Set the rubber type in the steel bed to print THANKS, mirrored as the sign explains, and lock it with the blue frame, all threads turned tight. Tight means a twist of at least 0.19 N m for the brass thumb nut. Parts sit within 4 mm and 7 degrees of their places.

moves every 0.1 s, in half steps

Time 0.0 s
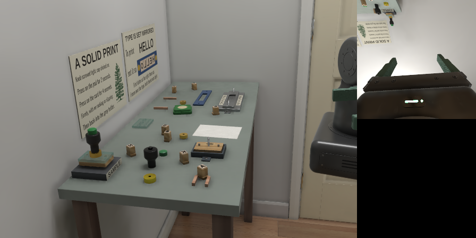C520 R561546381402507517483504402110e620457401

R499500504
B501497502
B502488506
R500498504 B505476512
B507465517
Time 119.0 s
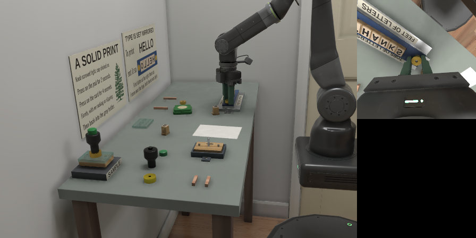C520 R543604578500600500533500406025e604487540

R500498500500580500510
R501498498500556500500
R501498498500530500500
hold
hold
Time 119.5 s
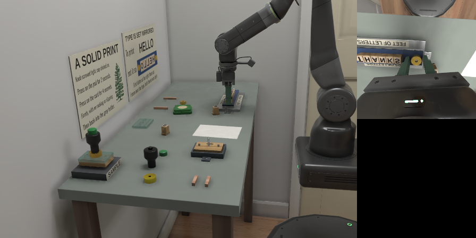C520 R543604578500600500489500401035e604487540

hold
hold
hold
R500500500500494500500
R500500500500482500500
R500500500500456500500
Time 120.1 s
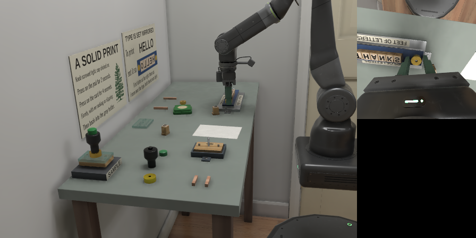C520 R543604578500600500495500400035e603487540

R503500499500430500500
R503498499500412500500
R500498500499402502500
R500500500500400500500
R500500500500400500500
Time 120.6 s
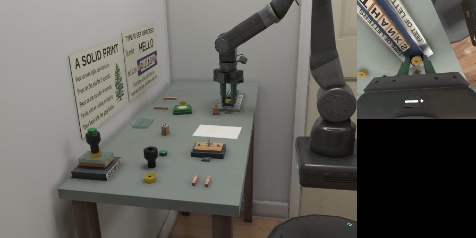C520 R543604578500600500577500436035e604487540

R501498498500398500500
R503498499500398500500
R503500499500398500500
R500500500500398500500
R500500500500398500500
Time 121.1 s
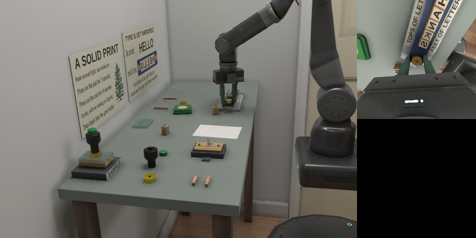C520 R543604578500600500596500528035e604487540

R500498500500398500500
R500498500500398500500
R501500498500398500500
R501500498500398500500
R502500501500398500500
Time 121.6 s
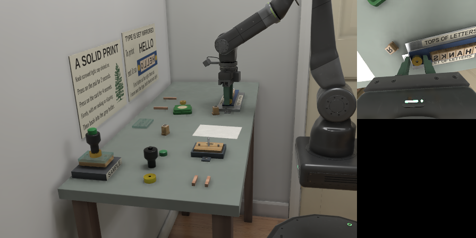C520 R543604578500600500530500595035e604487540

R502498501500398500500
R501498498500400500500
R501500498502400501500
R500500500502398501500
R500498500500398500500
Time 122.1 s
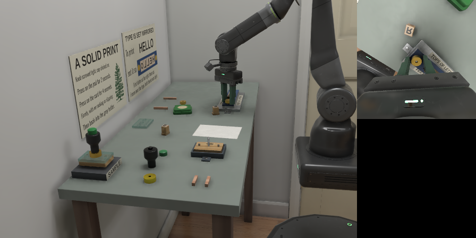C520 R543604578500600500438500578035e604487540

R502498501500398500500
R503500499500398500500
R501500498500398500500
R500500500500398500500
R500498500500398500500
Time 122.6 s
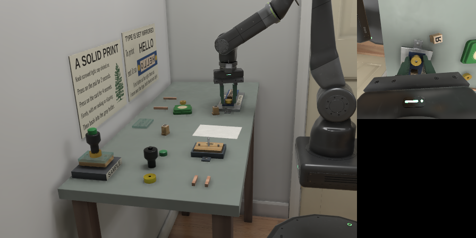C520 R543604578500600500400500492035e604487540

R501498498500398500500
R501500498500400500500
R502500501500408500500
R502500501500420500486
R500498500500446500500
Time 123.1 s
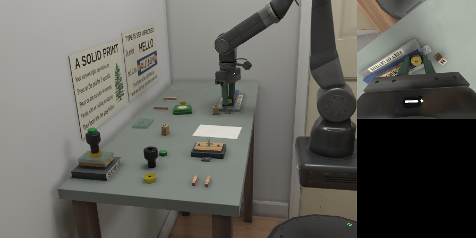C520 R543604578500600500436500423035e603487540

R500498500499472502500
R501498498499488502500
hold
R501498498500500500493
R501498498500502500504
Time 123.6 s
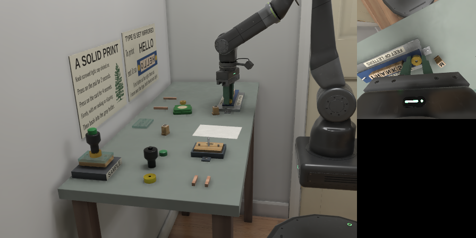C520 R543604579500600500447500415026e604487540

hold
hold
R501498498500508500500
R501498498500518500500
R501498498500544500500
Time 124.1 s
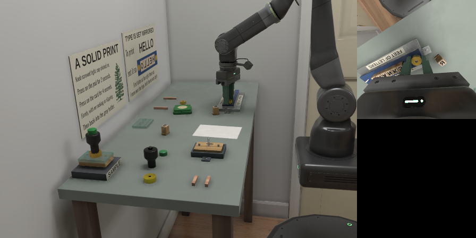C520 R543604579500600500438500422026e604487540

R501500498500570500500
R501500498500588500500
R501498498500598500500
R499500497500602500500
R499500497500604500500
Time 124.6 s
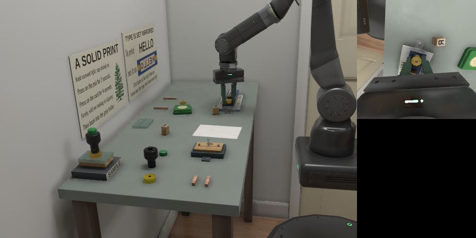C520 R543604579500600500400500498026e604487540

R499500497500604500500
R498500499500604500500
R500500500500604500500
R500500500500602500500
R500500500500460500500
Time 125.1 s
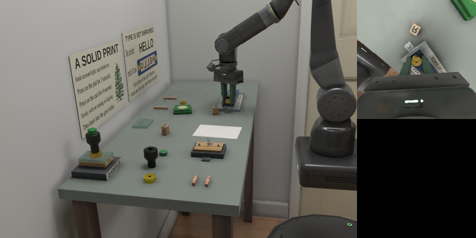C520 R543604578500600500433500574027e603487540

hold
hold
hold
hold
R500500500500512500500
R500500500500526500500
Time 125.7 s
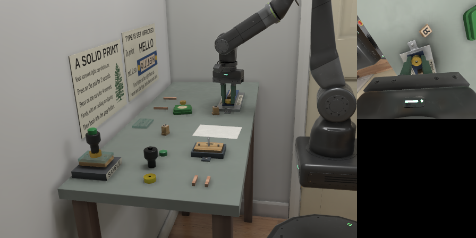C520 R543604578500600500413500549025e603487540

R500500500500536500500
R500500500500538500500
R500500500500526500500
hold
hold
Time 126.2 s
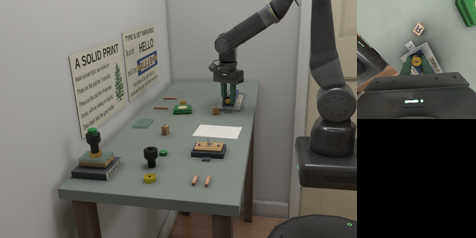C520 R543604578500600500425501566026e603487540

R500498500500504500510
R500498500500504500509
hold
hold
hold
hold
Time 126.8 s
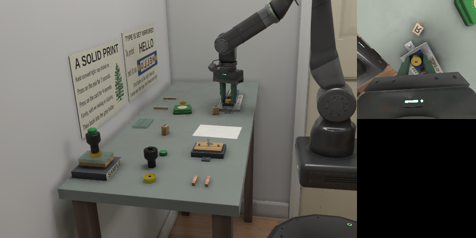C520 R543604578500600500426501567035e603487540

hold
hold
R501494498
R501486498
R500468500501498503500
R497454503501498503513
